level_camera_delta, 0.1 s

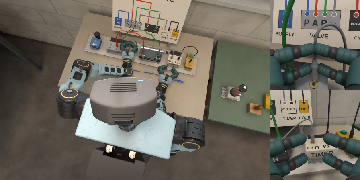R 230 1033 456, 37 0 93, 93 0 -37, 23, tips 19 -19 109, 19 20 109, -19 20 109, -19 -20 109. L -34 1035 629, 10 0 99, 99 0 -10, 0, tips 19 5 108, 19 -7 109, -19 -12 108, -19 11 108. Base. Camera 1136, 0 96 27, 100 0 0

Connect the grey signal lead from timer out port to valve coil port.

R500500500t500500499i500500500m500500500r500500500 L498504498500500500500t500495496i500509493m500509494r500491494 B500500500
